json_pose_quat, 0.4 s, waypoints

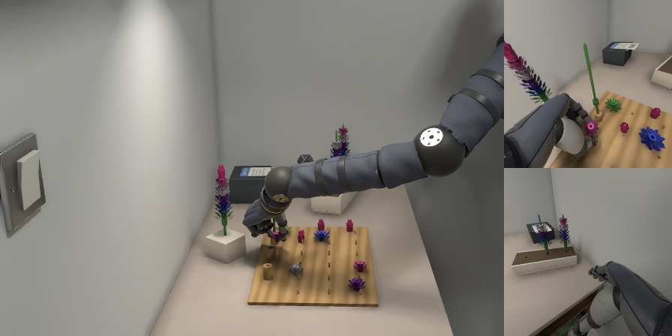R 336 -147 104, 34 37 -86, 78 -63 3, 96, tips 15 -12 123, 21 106 124, 4 106 125, -13 107 122, -28 104 102. L 604 301 49, -14 -40 -91, -94 34 0, 12, tips 15 -28 124, 15 -66 126, 7 -44 66, -10 -41 58, -21 -40 53. Camera 115 1601 652, 36 -88 -30, -93 -37 -5
{"right": {"position": [0.336, -0.147, 0.104], "rotation": [0.100, -0.870, -0.418, -0.240], "gripper": 0.096, "thumb": [0.015, -0.012, 0.123], "index": [0.021, 0.106, 0.124], "middle": [0.004, 0.106, 0.125], "ring": [-0.013, 0.107, 0.122], "little": [-0.028, 0.104, 0.102]}, "left": {"position": [0.604, 0.301, 0.049], "rotation": [0.176, 0.560, -0.800, 0.125], "gripper": 0.012, "thumb": [0.015, -0.028, 0.124], "index": [0.015, -0.066, 0.126], "middle": [0.007, -0.044, 0.066], "ring": [-0.010, -0.041, 0.058], "little": [-0.021, -0.040, 0.053]}}

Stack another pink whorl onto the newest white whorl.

{"right": {"position": [0.335, -0.147, 0.104], "rotation": [0.099, -0.871, -0.417, -0.241]}, "left": {"position": [0.604, 0.300, 0.145], "rotation": [0.177, 0.559, -0.800, 0.125], "gripper": 0.000, "thumb": [0.016, -0.041, 0.121], "index": [0.017, -0.053, 0.123], "middle": [0.007, -0.044, 0.063], "ring": [-0.010, -0.042, 0.056], "little": [-0.021, -0.041, 0.051]}}
